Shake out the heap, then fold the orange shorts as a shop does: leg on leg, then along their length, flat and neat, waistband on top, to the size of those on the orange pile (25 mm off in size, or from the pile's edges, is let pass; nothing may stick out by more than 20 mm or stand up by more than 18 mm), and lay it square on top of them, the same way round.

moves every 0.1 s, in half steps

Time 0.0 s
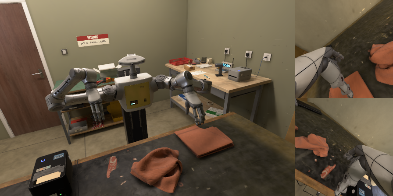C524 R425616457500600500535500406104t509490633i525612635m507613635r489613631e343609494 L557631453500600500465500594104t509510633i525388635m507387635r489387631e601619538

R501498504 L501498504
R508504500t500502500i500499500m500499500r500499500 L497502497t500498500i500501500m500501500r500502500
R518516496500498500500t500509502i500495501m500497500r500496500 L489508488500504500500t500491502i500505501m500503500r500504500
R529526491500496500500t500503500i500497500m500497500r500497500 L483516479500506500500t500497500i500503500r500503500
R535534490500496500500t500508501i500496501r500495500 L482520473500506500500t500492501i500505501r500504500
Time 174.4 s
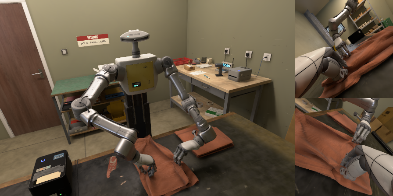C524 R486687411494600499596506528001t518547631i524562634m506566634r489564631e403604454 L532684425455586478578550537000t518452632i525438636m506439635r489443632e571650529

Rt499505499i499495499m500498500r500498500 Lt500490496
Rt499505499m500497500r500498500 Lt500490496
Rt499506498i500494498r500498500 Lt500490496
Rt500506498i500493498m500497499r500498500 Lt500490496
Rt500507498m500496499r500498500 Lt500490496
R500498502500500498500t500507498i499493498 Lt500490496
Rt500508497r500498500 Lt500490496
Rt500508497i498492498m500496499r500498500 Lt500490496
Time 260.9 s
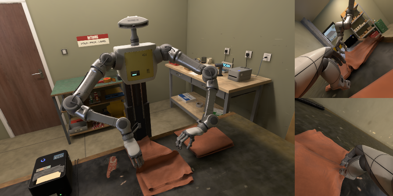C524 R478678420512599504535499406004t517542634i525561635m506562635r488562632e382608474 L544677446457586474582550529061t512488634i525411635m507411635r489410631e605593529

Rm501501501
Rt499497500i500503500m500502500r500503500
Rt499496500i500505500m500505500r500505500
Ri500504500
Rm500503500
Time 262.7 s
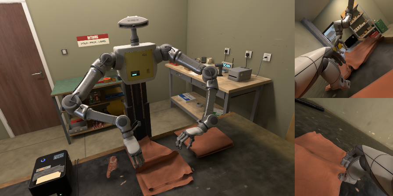C524 R478674420512599504535499406028t515528635i525573636m507573635r488573632e381606473 L544677446457586474582550529061t512488634i525411635m507411635r489410631e605593529

R508474498
R511478495e513484485
R515484494500498500500
R525492492498496500500
R540500489498494500500
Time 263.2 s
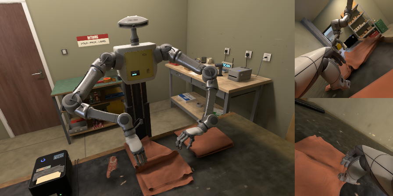C524 R482670418512599504536499407029t515528634i525573636m507574635r488574632e384603470 L544677446457586474582550529061t512488634i525411635m507411635r489410631e605593529

R557502481498492500500
R572504475498492500500
R582506473496492501500
R586508474496494501500
R584508474498494499500e588506480
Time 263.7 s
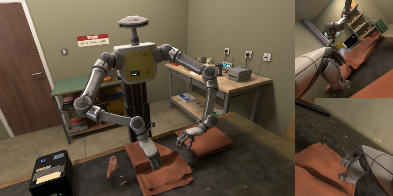C524 R503672411511599503542498409029t515528634i525573636m507574635r488574632e401606465 L544677446457586474582550529061t512488634i525411635m507411635r489410631e605593529

R577510478498492499500
R560512484496492499500
R541514492496494499500
R526516498
R517522502
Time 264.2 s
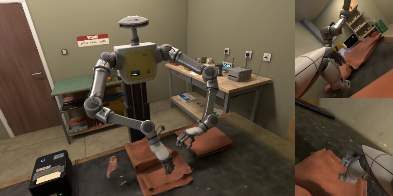C524 R515677408511599502547496412029t515528634i525573636m507574635r488574632e416608463 L544677446457586474582550529061t512488634i525411635m507411635r489410631e605593529

R513528503
R511532502
R509534502
R505532503
R503530503
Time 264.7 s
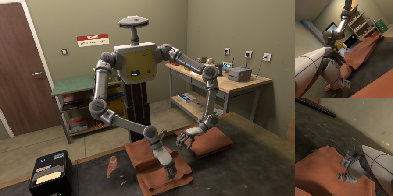C524 R518685408511599501547496412029t515528634i525573636m507574635r488574632e421613465 L544677446457586474582550529061t512488634i525411635m507411635r489410631e605593529

R500528502
R500522500
R501510496
R502500491
R504500489e521490491
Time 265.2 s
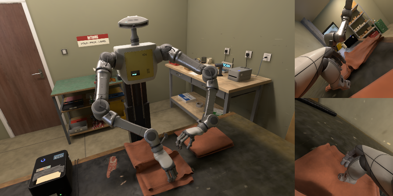C524 R519689407511599501547496412029t515528635i525573636m507573635r488574632e424615467 L544677446457586474582550529061t512488634i525411635m507411635r489410631e605593529

R505500485e522488491
R506500482e525492494
R508500482t500501499e528496498
R508500482e529496500
R508500480m500501500
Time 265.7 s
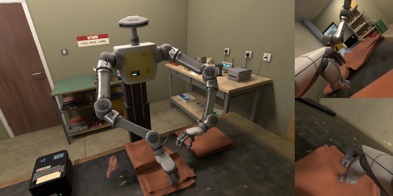C524 R521689402511599502547496412030t515527634i525573636m507573635r488574632e429613465 L544677446457586474582550529061t512488634i525411635m507411635r489410631e605593529

R508498480
R508498480t500502500
R506498482
R506498482m500501501
R507498484t500503500
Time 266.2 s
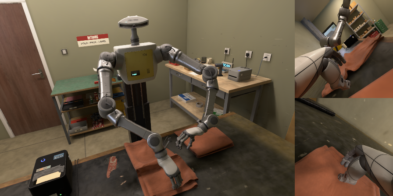C524 R523689396511599502547496412030t515527634i525573636m507573635r488574632e434611465 L544677446457586474582550529061t512488634i525411635m507411635r489410631e605593529

R505500486
R504500489
R502498491
Rm499502501
Rm499502500
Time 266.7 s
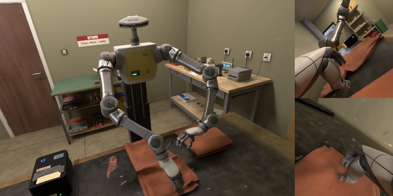C524 R524689394511599501547496412029t515528634i525573636m506574636r488574632e438610465 L544677446456586474582550529061t512488634i525411635m507411635r489410631e605593529

hold
hold
R497490503t500501499i500501500m501502500r500501500
R497480503t500500499i500502500
R497472503t500499500
R495468503t499497501i500502500r501502500
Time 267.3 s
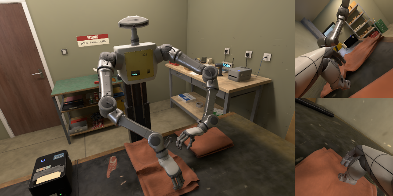C524 R524686394511599501547496412031t515528634i525575636m507576635r488575632e436609464 L544677446456586474582550529061t512488634i525411635m507411635r489410631e605593529

R491468504
R489468505t500498500i500502500m500501500
R485474506t500498500i500502500m500502500r500502499
R481478508502502500500t500499500i500501500m500501500r500500499
R466484512502504501500t499496500i500503500m500503500r500503500
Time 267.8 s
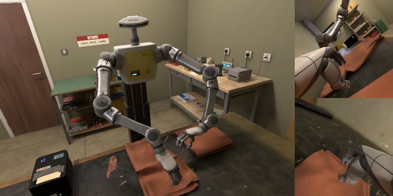C524 R521679395511599501546496411036t514525634i525577636m507577635r489577631e429607462 L544677446456586474582550529061t512488634i525411635m507411635r489410631e605593529

R451484520502504500500t500499500i500501500m500501500r500501500e449492493
R433488528502506500500t499496500i500504500m500504500r500504500
R420488535502506500500t500499500i500501500m500501500r500501500
R409488542502506500500t499496500i500504500m500503500r500504500
R404490545504506501500t500499500i500500499m499500500r500501500
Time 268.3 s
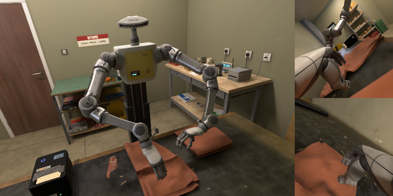C524 R502676403512599502541497409045t514521634i525582636m507581635r489582631e409606463 L544677446456586474582550529061t512488634i525411635m507411635r489410631e605593529

R404492545504506501500t499496500i500503500m500503500r500504500e408490517
R410494544504506501500t500499500i500501500m500501500r500501500e416488519
R421496539502506501500t499496500i500504500m500504500r500504500e429490521
R434496534502506500500t500499500i500501500m500501500r500501500e443492521
R453498525502506500500t499496500i500504500m500504500r500504500
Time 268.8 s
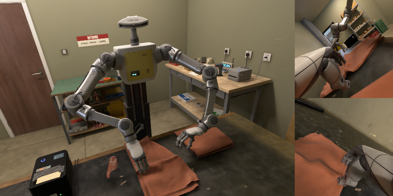C524 R482674412512599503536498407051t513517634i525584635m506584636r489585631e388604469 L544677446457586474582550529061t512488634i525411635m507411635r489410631e605593529

R468502520t499495500i500505500m500505500r500505500
R479508517
R485510514
R486514511
R490518511
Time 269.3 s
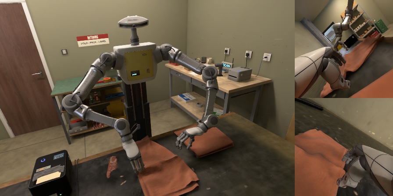C524 R477676415512599503535499406060t512513634i525589635m506589635r489590631e382605472 L544677446457586474582550529061t512488634i525411635m507411635r489410631e605593529

R492520508
R495518505
R497516505
R499514504
R499508502
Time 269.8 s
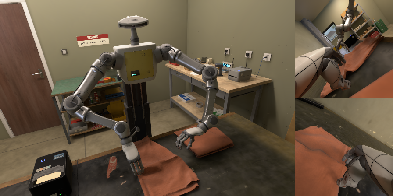C524 R476682417512599504535499406060t512513634i525589635m506589635r489590631e382608474 L544677446457586474582550529061t512488634i525411635m507411635r489410631e605593529

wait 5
R499498502
hold
hold
hold
R500504502
R500510502
R500516502
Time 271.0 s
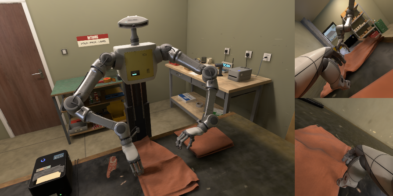C524 R476683416512599503535499406060t512513634i525589635m506589635r489590631e383609474 L544677446457586474582550529061t512488634i525411635m507411635r489410631e605593529

R500518502
R500520502
R500520502
R500518500
R500514500e511504495
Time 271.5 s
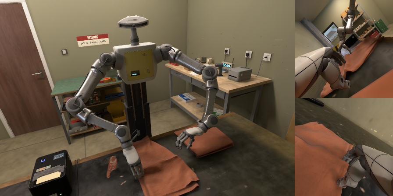C524 R476688416512599504535499406061t512512634i525589635m506589635r489590631e384612476 L544677446457586474582550529061t512488634i525411635m507411635r489410631e605593529

Rt500499499
hold
R499502502
Rt500502500i500498500m500498500r500498500
Rt500507500i500496500r500495500
Rt501514499i499493499m500496499r500494500
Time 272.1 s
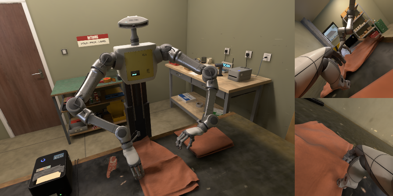C524 R476689416512599504535499406059t512513634i525588635m506588636r489588631e385611475 L544677446457586474582550529061t512488634i525411635m507411635r489410631e605593529

Rt501519498i499490499m500495499r500495500
Rt501517498i499491499m500494499r500496500
Rt500513499i500493500m500494500r500495500
Rt500506500i500495500m500495500r500494500
Rt499502500i500497500m500496500r500494500
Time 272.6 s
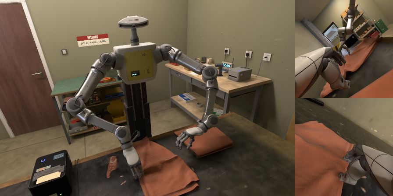C524 R476689416512599504535499406033t515530633i524577635m506580635r489580631e385611475 L544677446457586474582550529061t512488634i525411635m507411635r489410631e605593529

Rt499500500i500498500r500495500
Rt499498500i501500500r500498500
Rt499494502i501501501m500500501r500502500
Rt499498501r499500500
Rt500504500i499497500m500499500r500497500
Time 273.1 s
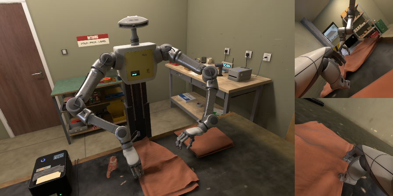C524 R476689416512599503535499406033t515528634i525577635m506578635r489576631e385611475 L544677446457586474582550529061t512488634i525411635m507411635r489410631e605593529

Rt500509498i499494499m500497499r500495500
Rt500509498i499494499m500496499
R500500502t501513497i500492498m500495499
Rt500512497i500492498m500496499r500499500
Rt500511497m500496499r500498500
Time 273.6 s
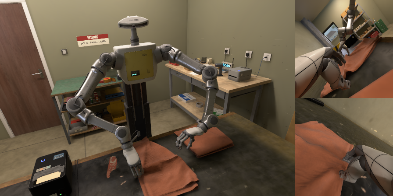C524 R476689416512599503535499406016t517539632i525570634m506573634r489571631e385612475 L544677446457586474582550529061t512488634i525411635m507411635r489410631e605593529

Rt500508498i499494499m500497500r500497500
Rt500507498i499494499m500497500
R499498502t500506498m500497500r500498500
Rt500507498i500494499m500497500r500498500
R500498502t500507498m500497500r500498500
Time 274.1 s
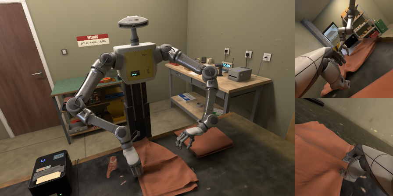C524 R476689416512599503535499406009t517542631i524567634m506569634r489568631e384611475 L544677446457586474582550529061t512488634i525411635m507411635r489410631e605593529

R500498502t500507498i500495499r500498500
Rt500508498i499495499m500497499r500498500
Rt500508498i499494499m500497499r500498500
R500498502t500508497m500497499r500498500
Rt500509497i499493498m500496499r500498500
Rt500509497
Rt500509497r500499500
R499498502t500509497r500499500
R496496501t500510497
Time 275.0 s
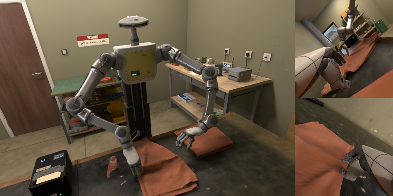C524 R476689416512599504535499406006t518543632i524565634m507566634r489563631e384611475 L544677446457586474582550529061t512488634i525411635m507411635r489410631e605593529

R494492499t500510497
R494490499t500510497i500493498m500496499
R493490497t500510496r500499500
R491492498t500510496i499492498
R491490498t500510496r500499500
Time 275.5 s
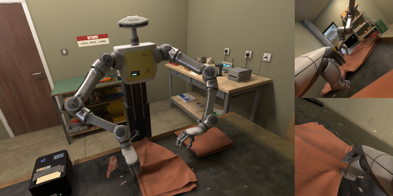C524 R474687415512599503535499406005t518544632i525564635m507566635r489562631e383610475 L544677446457586474582550529061t512488634i525411635m507411635r489410631e605593529

R492490500t500510497
R494490499t500510496r500499500
Rt500511496i499492497m500496499
Rt501511496
R499498502t500511496
Rt501511496m499495498
Rt501511496
Rt501511496
Rt501511496 L499498502r500501500
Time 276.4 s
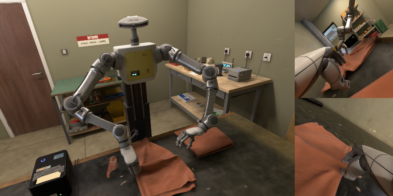C524 R473686415512599503535499406005t518544633i524564635m506565635r489561631e382609475 L544677446457586474582550529061t512488634i525411635m507411635r489410631e605593529

Rt501511496 L495502497t500499500i500501500
Rt501511496 L492508492502500500500m500501500
Rt501511496 L487512489502500501500t500497500i500502500r500502500
Rt501511496 L487514487502500501500t500492500i499504500m500503500r500503500
Rt501511496 L487516487504500501500t500498500i500503500
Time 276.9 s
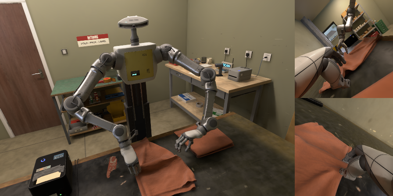C524 R473686415512599503535499406005t518544633i524564635m506565635r489561631e382609475 L541680443456586476581550530053t513483634i525414635m507413635r489413631e602595526

Rt501511496 L486516485504500501500t500498500i500502500r500503500
Rt501511496 L484516483504500501500t500493499i500505500m500504500
Rt501511496 L481516482504500501500t500498500i500503500m500503500r500502500
Rt501511496 L480514484504500501500t500499500i500501500m500501500r500503500
Rt501511496 L478510487504500501500t500495499i500504499m500503499r500504500
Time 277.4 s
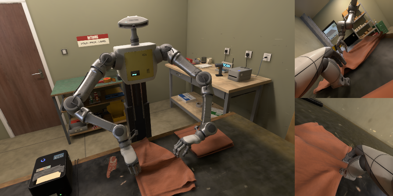C524 R473686415512599503535499406005t518544633i524564635m506565635r489561631e382609475 L537685439454587479581550531047t514480634i525418635m507416635r489416632e593600521

Rt501511496 L479506488502498501500t500499500i500502500m500503500r500502500
Rt501511496 L479502490502498501500t500496500i500503500m500502500r500504500
Rt501511496 L478502493t500502500i500499500r500501500
Rt501511496 L478500495t500502500
Rt501511496 L480500494i500499500r500499500
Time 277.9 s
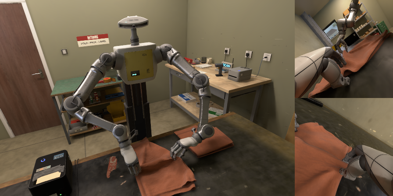C524 R473686415512599503535499406005t518544633i524564635m506565635r489561631e382609475 L531686436454587481580550533043t514478634i525419635m507419635r489419632e588602518

Rt501511496 L483500496
Rt501511496 L483500496
Rt501511496 L483498498
Rt501511496 L483498498
Rt501511496 L485498497
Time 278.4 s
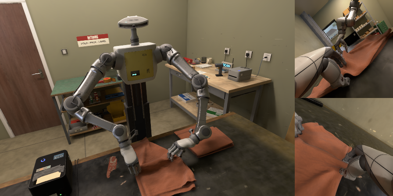C524 R473686415512599503535499406005t518544633i524564635m506565635r489561631e382609475 L527686434454587481580550533043t514479634i525419635m507419635r489419632e585603516

Rt501511496 L489498498
Rt501511496 L492498500
Rt501511496 L494498501
Rt501511496
Rt501511496
Rt501511496 Lt500501501
Rt501511496
Rt501511496
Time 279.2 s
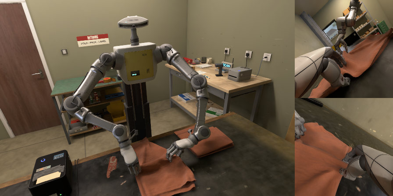C524 R473686415512599503535499406005t518544633i524564635m506565635r489561631e382609475 L525686433454587481580550533044t514479634i525419635m507419635r489419632e584603516

Rt501511496 L499500502501500496500
Rt501511496 L495502503505500486500
Rt501511496 L492504502509500477500t500502500
Rt501511496 L490506500511500475500
Rt501511496 L490506500511500475500
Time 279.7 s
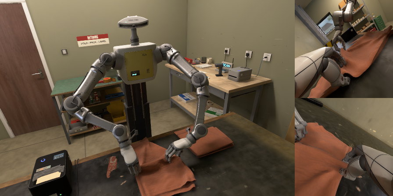C524 R473686415512599503535499406005t518544633i524564635m506565635r489561631e382609475 L525687433464592485585539535042t514478634i525419635m507419635r489419632e584597512

Rt501511496 L492506500511500475500t499503500
Rt501511496 L492506502513500474500t499504500
Rt501511496 L492506502513500474500
Rt501511496 L494506501508500480500t500501500r500502500
Rt501511496 L496504501504500489500t500494499i500503500m500502500r500505500
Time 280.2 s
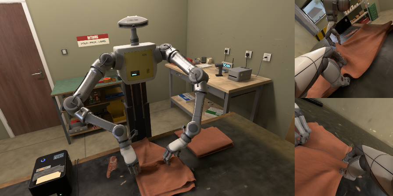C524 R473686415512599503535499406005t518544633i524564635m506565635r489561631e382609475 L523689433487599495591514538043t514478634i525419635m507419635r489419632e578587504

Rt501511496 Lt501487498i499506499m500504499
Rt501511496 L499500502499500502500t501482497i499509499m500505499
Rt501511496 L499498502497500505500t501486497i499508499m500505499r500502500
Rt501511496 Lt500490498i500507499m500505500r500503500
Rt501511496 L501498504499500504500t500493499i500506499m500505500r500504500
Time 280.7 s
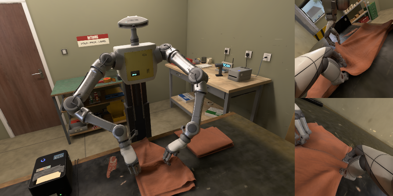C524 R473686415512599504535499406005t518544633i524564635m506565635r489561631e382609475 L523689433487599494592514538018t517461631i524429634m507425634r489425632e578587504

Rt501511496 L499498502499500504500t499494499i500505499m500504500r500505500
Rt501511496 L499498502497500505500t499495498i500505499m500504499r500505500
Rt501511496 L499498502497500505500t499496499m500504500r500504500
Rt501511496 L501500504497500505500t499496499i500504500r500503500
Rt501511496 L499498502497500505500t499496499
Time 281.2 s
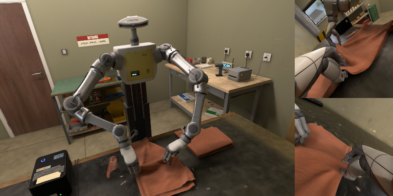C524 R473686415512599503535499406005t518544633i524564635m506565635r489561631e382609475 L523689432483598493591519537007t518456631i524435633m506431634r489432632e579590506

Rt501511496 L499498502497500507500t499495498i499504499m500503499r500502500
Rt501511496 L499498502497500507500t499494499i499504499m500504499r500503500
Rt501511496 L499500504497500507500t499495499
Rt501511496 L499498504496500509500t499495499i500504499
Rt501511496 L499498504496500509500t500494498i500505499m500503500r500502500
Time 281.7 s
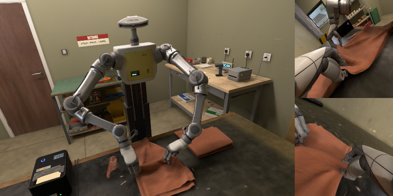C524 R473686415512599504535499406005t518544633i524564635m506565635r489561631e382609475 L522689432477597490589525537004t518455631i524436634m506434634r489435632e580593508

Rt501511496 L501500504494500512500t500494498
Rt501511496 L499500502495500514500t500494498
Rt501511496 L499500504495500514500t500493498i499506498m500503499r500502500
Rt501511496 L499500502495500514500t500493498
Rt501511496 L503500503494500512500t500493498
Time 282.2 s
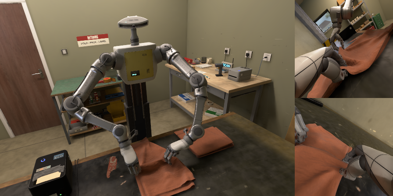C524 R473686415512599503535499406005t518544633i524564635m506565635r489561631e382609475 L521689432468594487587535536003t518455631i524436634m506435634r489438632e581599511

Rt501511496 L501498504496500509500t500492497m500503499
Rt501511496 L503498503497500505500t500492497
Rt501511496 L501500504499500502500t500492497i499507498
Rt501511496 L501498504t500492497
Rt501511496 Lt500492497
Rt501511496 Lt500492497r500501500
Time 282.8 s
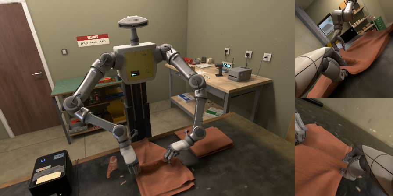C524 R473686415512599503535499406005t518544633i524564635m506565635r489561631e382609475 L522689432462591485585541534002t518454631i524437634m507435634r489439632e581601513

Rt501511496 Lt500492497
Rt501511496 Lt500492497
Rt501511496 Lt500492497
Rt501511496 Lt500492497
Rt501511496 Lt500492497
Rt501511496 Lt500492497
Rt501511496 Lt500492497m500504499
Rt501511496 L501498506t500492497
Rt501511496 Lt500492497
Rt501511496 Lt500491497
Rt501511496 Lt500491497
Rt501511496 Lt500491497
Rt501511496 Lt500491497i499508498r500501499
R500494502t501511496 L501492504t500491497
R500490502t501511496 L501486504499500502500t500491497r500501500
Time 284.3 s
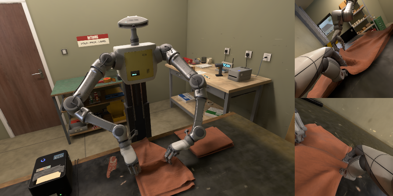C524 R473686415512599504535499406005t518544633i524564635m506565635r489561631e382609475 L522689432462591485585541534002t518455632i524437635m507436635r489439631e581601513

R500486502t501511496 L503482503497500505500t500490496i499508497m500505498r500502500
R501486504t501511496 L505480505497500505500t500490496
R501484504t501511496 L506476507499500504500t500490496e510488498
R500482502t501511496 L505472505499500506500t500490496e508486498
R500480502t501511496 L505472505497500507500t500490496e508490500
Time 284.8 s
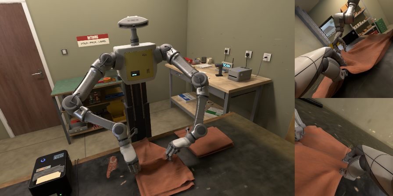C524 R473683415512599503535499406005t518544633i524564635m506565635r489561631e381607474 L522684433459589483583545534002t518454632i524437635m507437635r489441631e585598513

R500480502t501511496 L505472505497500507500t500490496
R500480502t501511496 L504470507497500507500t500490496
R500478502t501511496 L505468505497500507500t500490496
R501478504t501511496 L507468504497500507500t500490496
R501480504t501511496 L505470505497500507500t500490496
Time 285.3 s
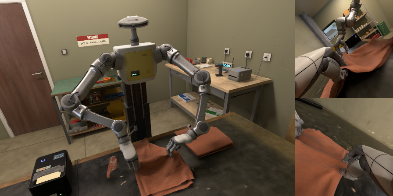C524 R473678415512599503535499406005t518544633i524564635m506565635r489561631e380604473 L523677433454587481580550533002t518454632i524437635m507437635r489441631e589595515

R500482502t501511496 L505472505497500507500t500490496
R500482502t501511496 L505474505497500507500t500490496
R500482502t501511496 L505474505497500505500t500490496
R500482502t501511496 L505476505497500505500t500490496
R500484502t501511496 L503480505497500505500t500490496
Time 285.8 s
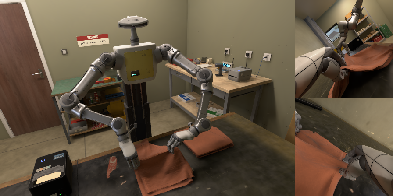C524 R473674415512599503535499406005t518544633i524564635m506565635r489561631e379602472 L524670433450584479578554532002t518454632i524437635m507437635r489441631e593593517

R500488502t501511496 L503484505499500504500t500490496
R500492502t501511496 L503488503t500490496
Rt501511496 Lt500490496
Rt501511496 Lt500490496
Rt501511496 Lt500490496
Rt501511496 L501498504t500490496
Rt501511496 Lt500490496
R501492504t501511496 L501492504t500490496
